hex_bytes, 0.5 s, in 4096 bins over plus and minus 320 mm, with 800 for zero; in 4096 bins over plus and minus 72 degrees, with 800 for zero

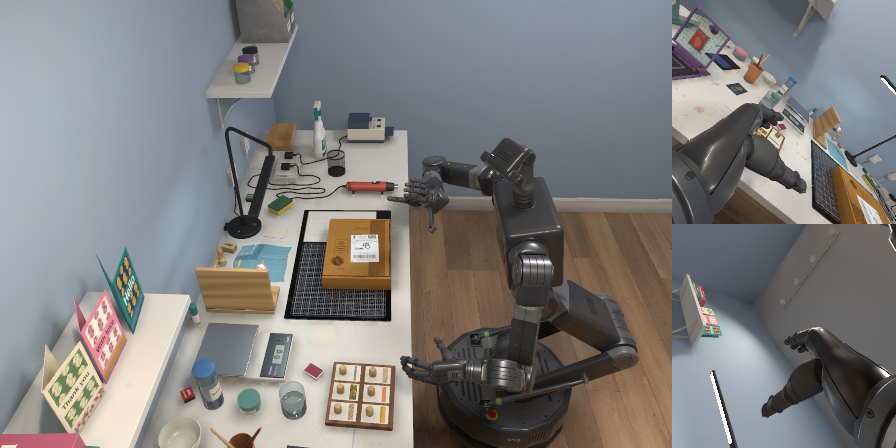R 148 1059 1447, -92 -31 -22, 38 -64 -67, 96, tips 15 -12 123, 21 106 124, 4 106 125, -13 107 122, -28 104 102. L 173 1251 988, -54 21 82, 83 -2 55, 96, tips 15 12 123, 21 -106 124, 4 -106 125, -13 -107 122, -28 -104 102. Base. Camera 1436, -3 63 78, 100 5 0

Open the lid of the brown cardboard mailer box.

8375C7836AD68ADAE5000800800800800800800800800800800800800800800800800800800800800800000800800800800800800800800800800800800800800800800800800
